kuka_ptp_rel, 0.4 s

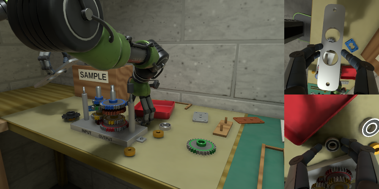R joints -5 10 73 39 -70 104, 538 -112 18, 0 0 -100, -31 -95 0, 49, tips 0 -34 145, 12 32 146, -12 32 146. L joints -10 -12 126 -11 -77 -161, 432 176 189, -2 -4 -100, 98 17 -3, 47, tips 0 32 145, 12 -30 146, -12 -34 146. Torso joints 792. Base. Camera -14 -484 286, 81 53 -26, 54 -84 -2

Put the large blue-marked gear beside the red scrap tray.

R: PTP_REL {A1 0.06, A2 -1.14, A3 6.84, A4 -1.24, A5 -4.22, A6 4.12}
R: GRIP(48.5)
L: GRIP(31.6)
